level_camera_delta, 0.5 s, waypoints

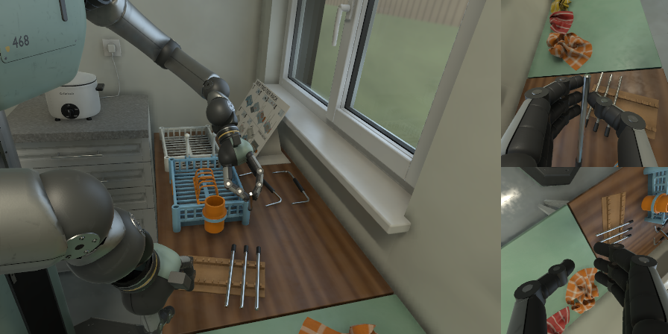R -94 452 361, 16 88 45, 12 -47 88, 25, tips 0 -23 145, 23 21 146, 0 20 146, -23 21 146. L 33 454 677, 38 62 -68, -92 29 -25, 5, tips 0 12 145, 23 -10 147, 0 -10 146, -23 -10 147. Base. Camera 689, 4 49 87, 100 -8 0

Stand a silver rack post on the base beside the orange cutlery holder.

R500500500500500500501t500499500i500500500m500500500r500500500 L503428663429498503495t500484493i500508497m500507497r500510496 B500500500
